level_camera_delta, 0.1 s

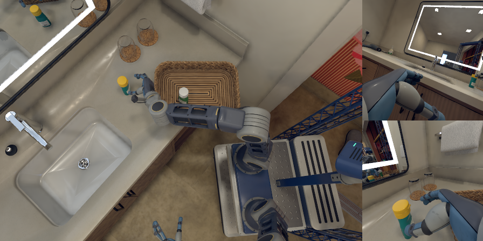R -191 966 431, -78 56 26, 32 0 95, 62, tips 13 4 105, 20 79 106, 5 79 105, -8 34 55. L -48 1056 -103, -20 22 95, 95 27 13, 81, tips 13 10 103, 18 -89 104, 3 -89 105, -11 -90 102. Camera 1934, 0 96 28, 100 0 0

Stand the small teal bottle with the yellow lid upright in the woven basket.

R480515507500500500499t500499499i500499500m500498500r500500501 L500500500500500500500
